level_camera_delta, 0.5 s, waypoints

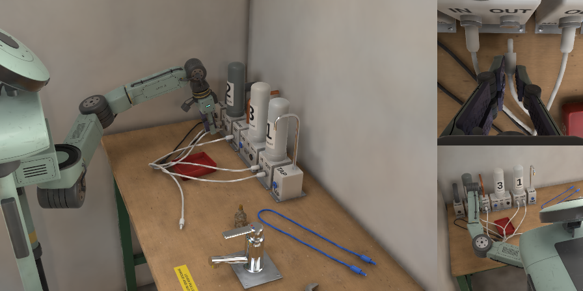R -22 887 1623, 23 97 9, 37 0 -93, 13. Base. Camera 949, 0 51 86, 100 -1 0

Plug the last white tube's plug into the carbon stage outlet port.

R506500503500501501487 B500500500
